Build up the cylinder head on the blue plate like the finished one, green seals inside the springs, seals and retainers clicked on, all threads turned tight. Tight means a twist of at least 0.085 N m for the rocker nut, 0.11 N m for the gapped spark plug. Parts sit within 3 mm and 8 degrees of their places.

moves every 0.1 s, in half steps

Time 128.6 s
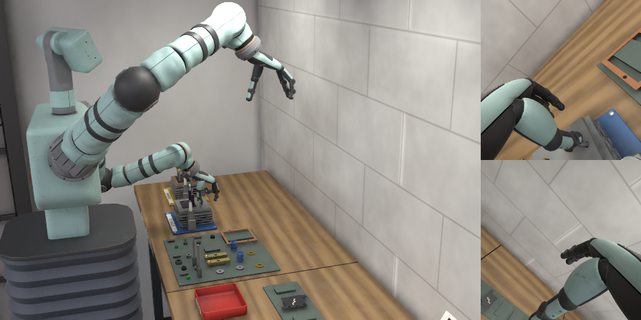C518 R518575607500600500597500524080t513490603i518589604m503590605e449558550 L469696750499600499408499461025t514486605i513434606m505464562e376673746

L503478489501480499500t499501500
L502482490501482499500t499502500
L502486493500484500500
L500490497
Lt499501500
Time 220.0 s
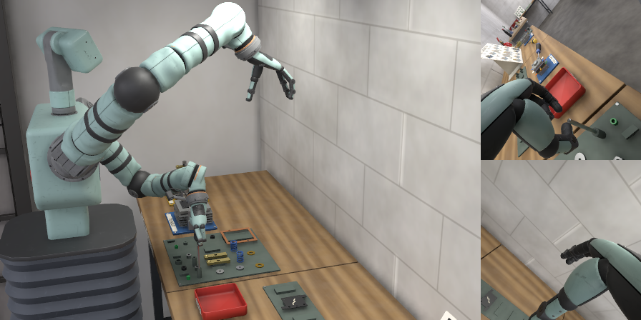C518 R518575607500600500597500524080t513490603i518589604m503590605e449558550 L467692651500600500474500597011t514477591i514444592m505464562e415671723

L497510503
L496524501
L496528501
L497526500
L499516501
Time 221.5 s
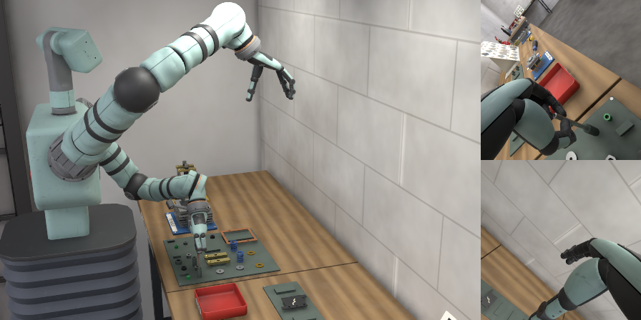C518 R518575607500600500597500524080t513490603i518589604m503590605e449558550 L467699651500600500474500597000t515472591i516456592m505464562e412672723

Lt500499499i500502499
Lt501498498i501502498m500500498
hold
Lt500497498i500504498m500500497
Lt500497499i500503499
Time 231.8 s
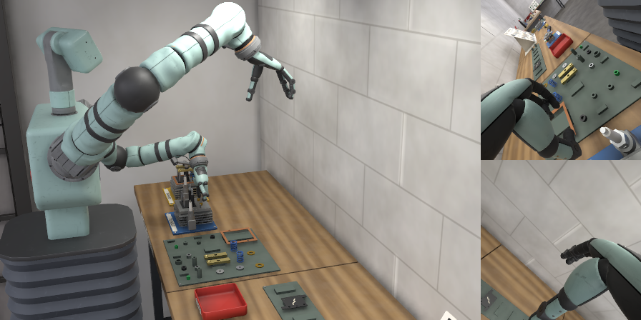C518 R518575607500600500597500524080t513490603i518589604m503590605e449558550 L467691730501600495464505593022t513485591i514436592m506463562e387659761

L569528421503486500500e564534445
L567530423503488500500
L567532423501488499500
L569534424501486499500
L567536426503486500500
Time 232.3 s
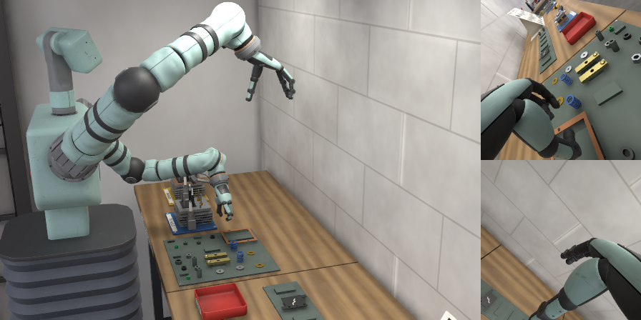C518 R518575607500600500597500524080t513490603i518589604m503590605e449558550 L486700709500600497453503588022t513485591i514436592m506463562e405666746

L567538426503488500500
L567538426504488499500
L563540430503488497500
L556540437501490499500
L540534452501492499500
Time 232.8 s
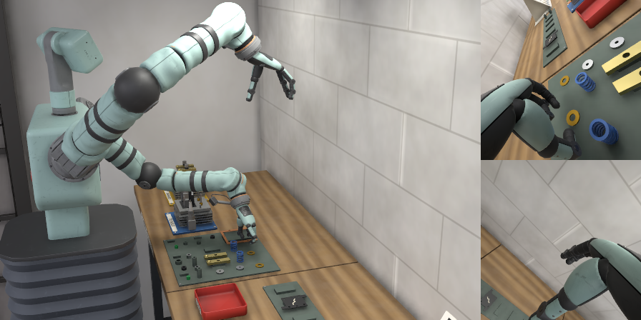C518 R518575607500600500597500524080t513490603i518589604m503590605e449558550 L503712690499600499444500583022t513485591i514436592m506463562e421665728

L525526471503494497500e528486474
L510512488e514490492
L500502500
hold
hold
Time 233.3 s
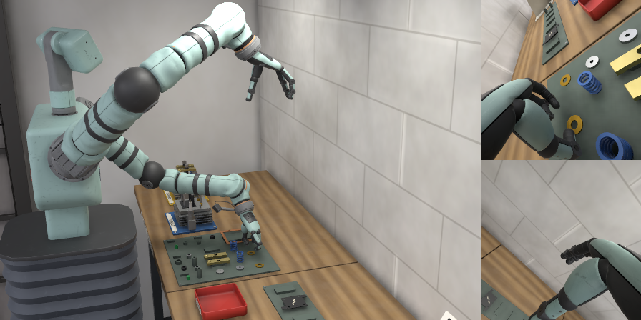C518 R518575607500600500597500524080t513490603i518589604m503590605e449558550 L506715688500600500443500582022t513485591i514436592m506463562e424663725

hold
hold
hold
L497496503
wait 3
L499510501
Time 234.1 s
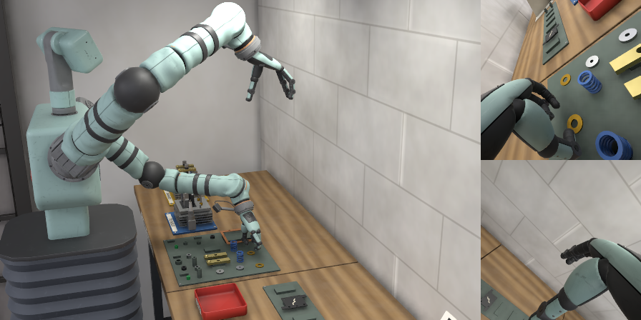C518 R518575607500600500597500524080t513490603i518589604m503590605e449558550 L506715688500600500443500582022t513485591i514436592m506463562e424663725

L497522503
L497524503
L497522503
L499512501
hold
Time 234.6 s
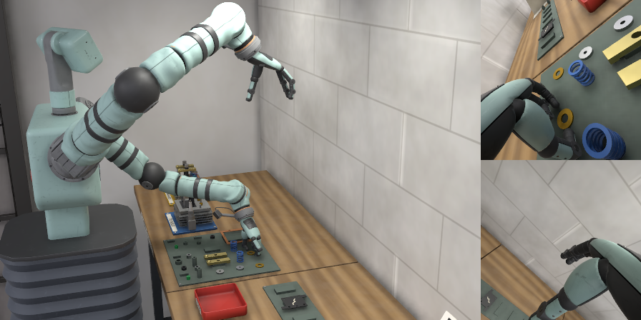C518 R518575607500600500597500524080t513490603i518589604m503590605e449558550 L506720688500600500443500582022t513485591i514437591m506463562e424663723

hold
Lt501497500i500502501
Lt501495500i500505501
hold
Li500505500
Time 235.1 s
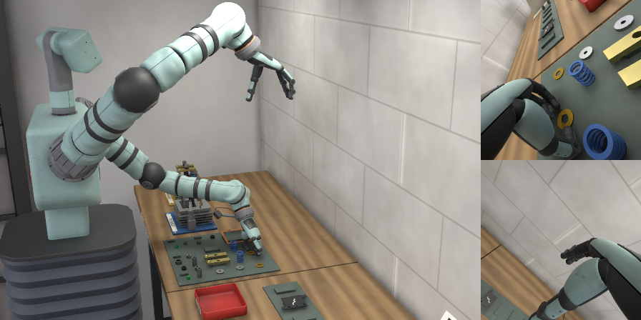C518 R518575607500600500597500524080t513490603i518589604m503590605e449558550 L506720688501600500443500582017t514481590i514440591m506463562e425663723

Lt500498500i500505500
hold
Lt500498500i500504501
L496500501t500497500i500504501
Li500504501
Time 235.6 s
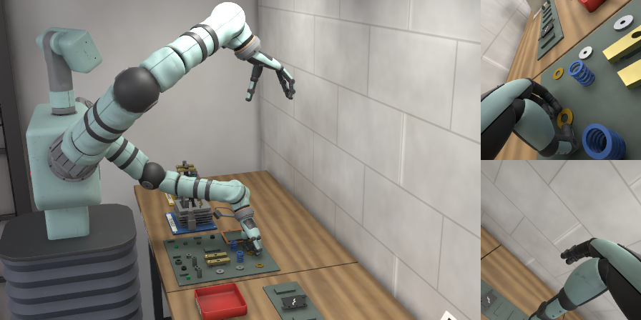C518 R518575607500600500597500524080t513490603i518589604m503590605e449558550 L506720688501600500443500582011t514479591i515446591m506463562e424663723

Lt500501500i500501500
Lt500498499i500502499m500500499
Lt500497499i500503499m500500497
Lt501496499
Li501504499m500500497
Lm500500497
hold
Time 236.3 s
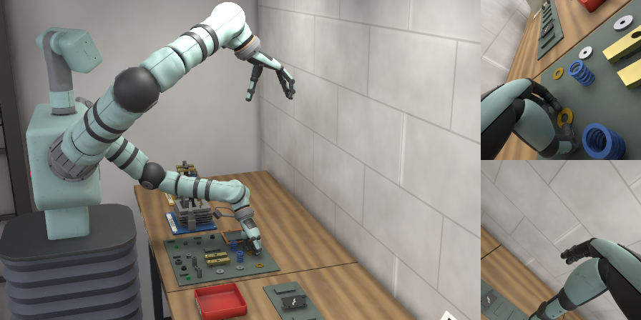C518 R518575607500600500597500524080t513490603i518589604m503590605e449558550 L506720688500600500443500582011t514478591i515445591m506463558e424663723

hold
L497496500
L497490500
L499482501
L496480501t500495498i501506498m500500498
L496486501
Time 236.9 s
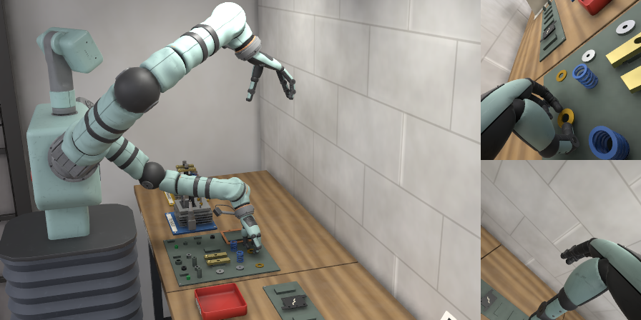C518 R518575607500600500597500524080t513490603i518589604m503590605e449558550 L506718688500600500443500582011t515478591i515446592m506463557e424663724

Lt500494498i501508497m500500498
hold
Lm500499498
L497496503
L491488511499498501500
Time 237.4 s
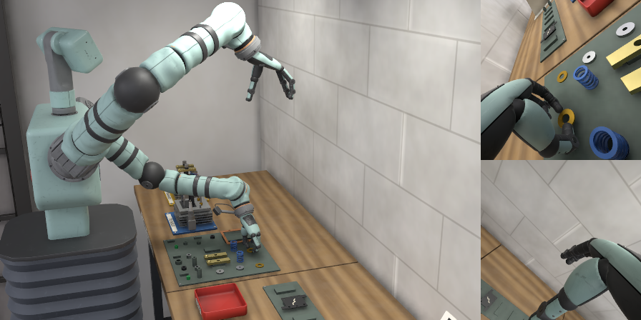C518 R518575607500600500597500524080t513490603i518589604m503590605e449558550 L506717689500600500443500582011t515478591i515446592m506462554e424663724

L484478524
L472468543500498500500
L460464563500496500500
L455464575500496500500
L452464581500496500500
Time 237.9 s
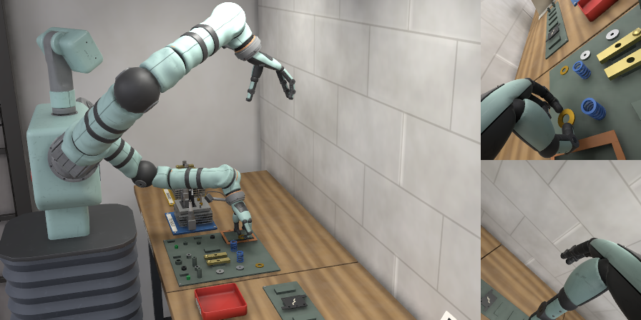C518 R518575607500600500597500524080t513490603i518589604m503590605e449558550 L498710702500600500440500580011t515478591i515446592m506462553e415665736

L450464581500494500500
L450466581499494501500
L450468583499496501500
L450468583500496500500
L450468583500494500500
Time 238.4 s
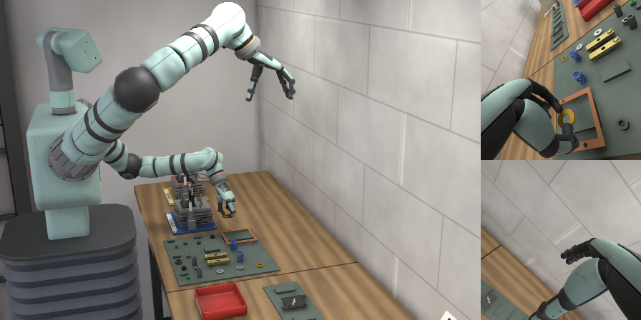C518 R518575607500600500597500524080t513490603i518589604m503590605e449558550 L485701724501600500436500577011t515478591i515446592m506462553e399663753

L451470582499494501500e451482541
L451472582499496501500e452482537
L448472582501496501500e452478537
L448474582501494501500
L450476581500494500500
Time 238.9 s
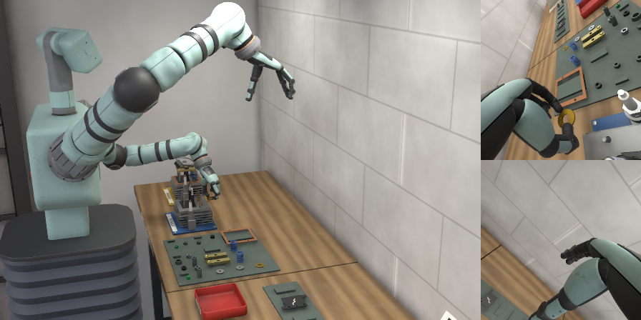C518 R518575607500600500597500524080t513490603i518589604m503590605e449558550 L471693747500600500432500573011t515478591i515446592m506462553e385657763

L451478579500496500500
L453484575501496501500
L461494561501496501500
L473502542
L487504521500498500500
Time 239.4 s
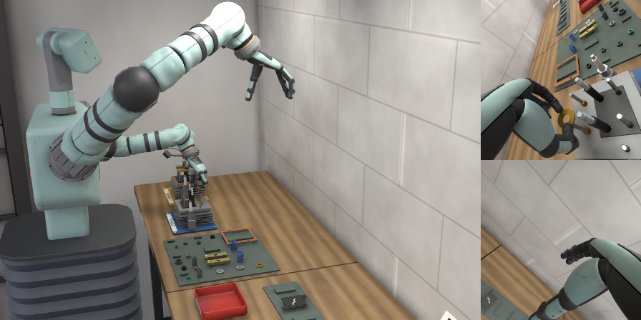C518 R518575607500600500597500524080t513490603i518589604m503590605e449558550 L460691766500600500430500571011t515478591i515446592m506462553e375652769

hold
L499500499
hold
hold
L497496497
L497500497
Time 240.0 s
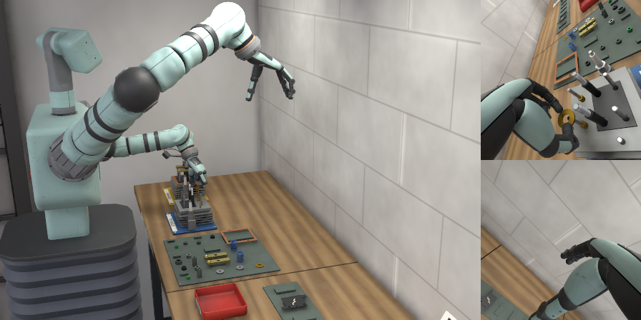C518 R518575607500600500597500524080t513490603i518589604m503590605e449558550 L460692767500600500429500570011t515478591i515446592m506462553e374652769

L497514497
L499532496
L499538496e506524480
L499536499e506524480
L499522499
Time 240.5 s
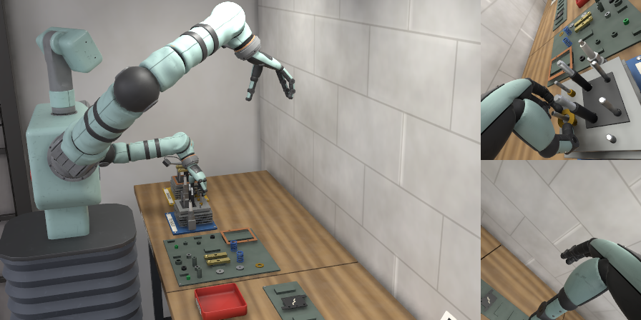C518 R518575607500600500597500524080t513490603i518589604m503590605e449558550 L460700766500600500429500570011t515478591i515446592m506462553e375656765

L500508497
L499502499
L499502499
hold
hold
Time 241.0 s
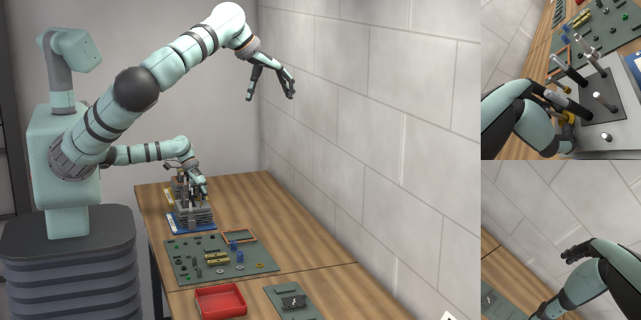C518 R518575607500600500597500524080t513490603i518589604m503590605e449558550 L460702766500600500429500570011t515478591i515446592m506462553e376657764

hold
Lt499493497m500500499
hold
L497496497
hold
hold
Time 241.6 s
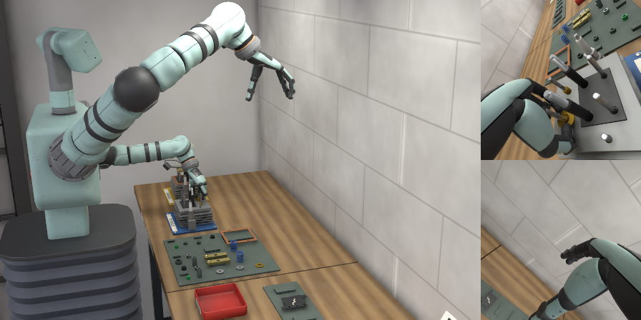C518 R518575607500600500597500524080t513490603i518589604m503590605e449558550 L460702766500600500429500570011t514478591i515446592m506462553e375657764

L499502499
L499506499
L499504499
hold
hold
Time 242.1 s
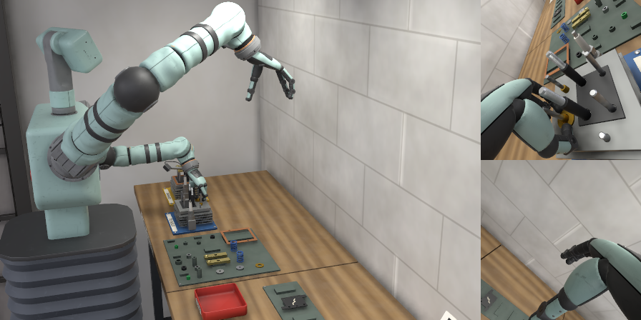C518 R518575607500600500597500524080t513490603i518589604m503590605e449558550 L460704766500600500429500570011t514478591i515446592m506462552e376658764

Lt501495498i501506498
Lt500498499i500502499
Lt500501500i500499500
Lt500502500
Lt500503500i500498500
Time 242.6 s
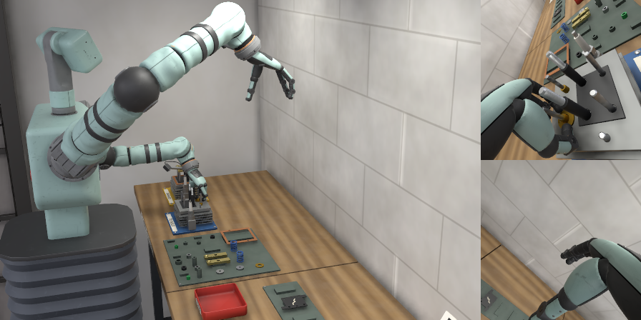C518 R518575607500600500597500524080t513490603i518589604m503590605e449558550 L460704766500600500429500570012t514478591i515445592m506462552e376658764

Lt500503500i500497500
Lt499505500i499493500m500500502
Lm500501505
Lt500502499i499495499
Li499498499m500500505
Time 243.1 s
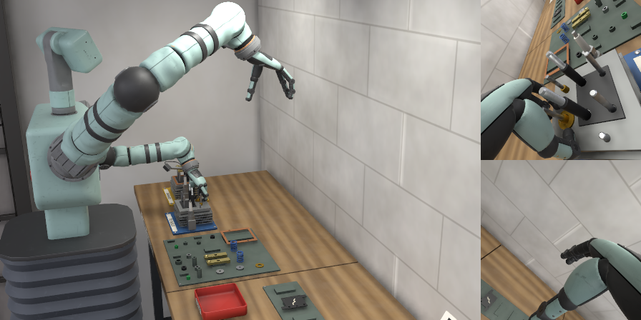C518 R518575607500600500597500524080t513490603i518589604m503590605e449558550 L460704766500600500429500570021t513484591i514438592m506463556e376658764

L499494499m500500505
L499480499
L499464499m500501503
L496458498
L497462500
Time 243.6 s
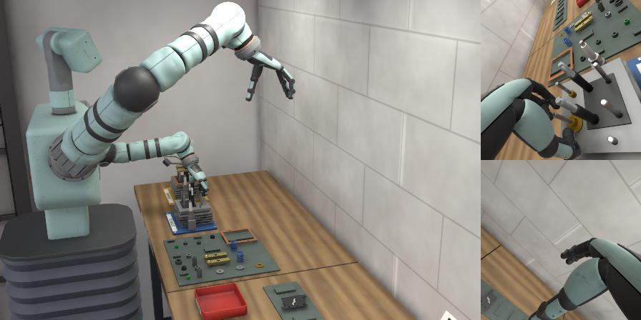C518 R518575607500600500597500524080t513490603i518589604m503590605e449558550 L460698766500600500429500570020t513484590i514438591m506464562e375655766

L499476499
hold
L499496499
hold
L499494499
L499478499
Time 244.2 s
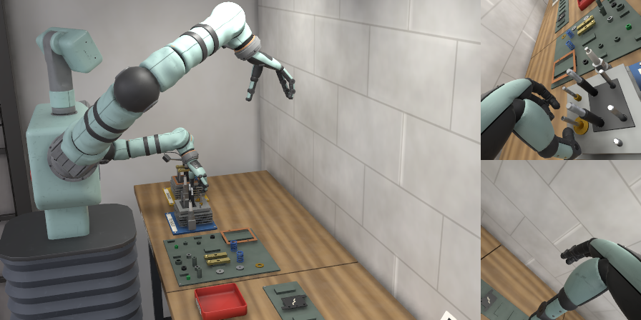C518 R518575607500600500597500524080t513490603i518589604m503590605e449558550 L460695766500600500429500570020t513484590i514437591m506464562e375654767

L500462494t500501500i500499500
L508468479
L518484458
L533496433
L543506415e542526477
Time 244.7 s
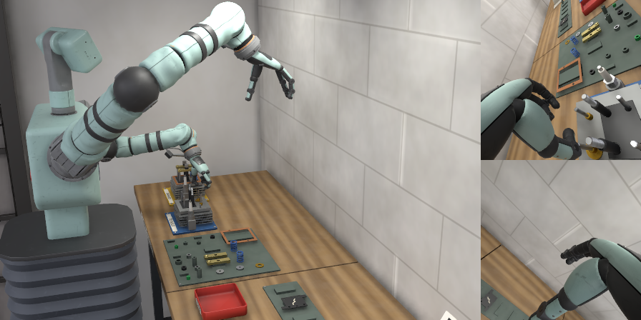C518 R518575607500600500597500524080t513490603i518589604m503590605e449558550 L464689757500600500429500570022t513485590i514437591m506464562e378653768

L548512408e547532472
L548516405e549530467
L545518405e552530462
L547516407e554528458
L545520408e556526455
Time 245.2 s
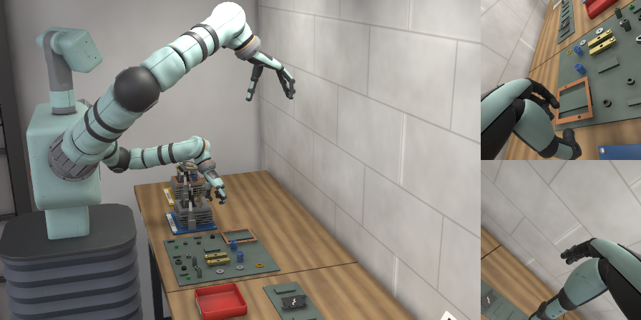C518 R518575607500600500597500524080t513490603i518589604m503590605e449558550 L478695732500600500429500570022t513485590i514437591m506464562e392661758

L545520408e555524451
L547520407e557522446
L547520407e555518442
L546522409500500500500e556514439
L546522409
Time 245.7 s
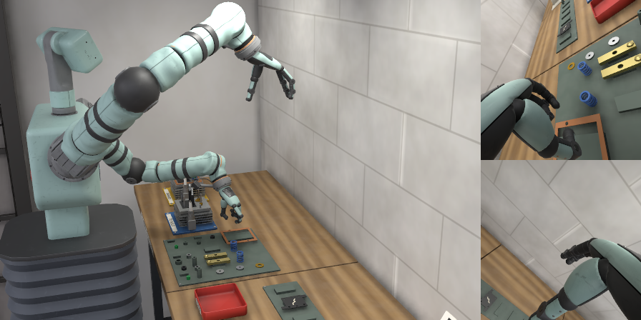C518 R518575607500600500597500524080t513490603i518589604m503590605e449558550 L492701706499600500429499570022t513485590i514437591m506464562e407666743

L544524409
L544524409
L546524409
L545526411e554484435
L543526415e554474441
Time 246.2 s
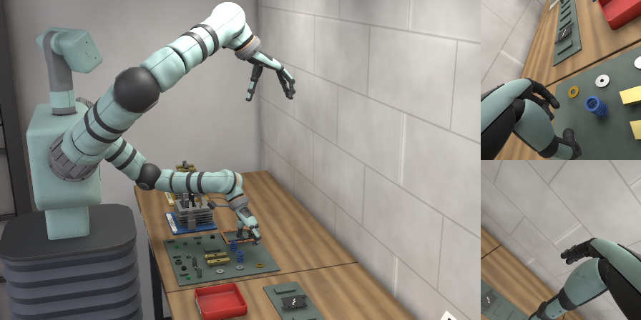C518 R518575607500600500597500524080t513490603i518589604m503590605e449558550 L505709680499600500429499571022t513485590i514437591m506464562e422665725

L540524423e550472436
L529520443e534478443
L517516465
L506508483
hold
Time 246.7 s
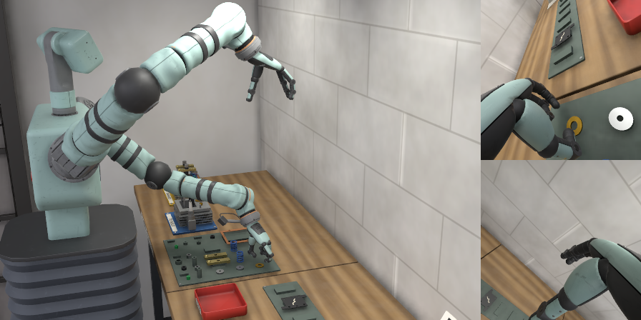C518 R518575606500600500597500524080t513490603i518589604m503590605e449558550 L512715666499600500429499571022t513485590i514437591m506464562e431659712

hold
hold
hold
hold
L497498503
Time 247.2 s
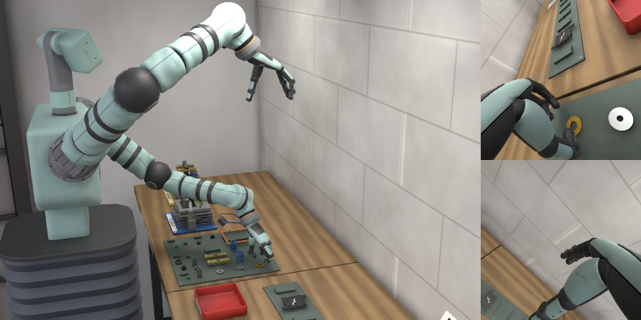C518 R518575607500600500597500524080t513490603i518589604m503590605e449558550 L512715666500600500429500570022t513485590i514437591m506464562e431659712

L498498504
hold
hold
hold
hold
L496514504
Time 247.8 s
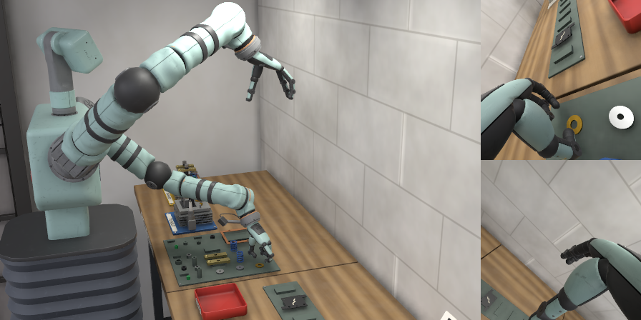C518 R518575607500600500597500524080t513490603i518589604m503590605e449558550 L513715667500600500429500570022t513485590i514437591m506464562e431659712

L494528505
L496524504
L497514503
hold
hold
Lt500497500i500502501
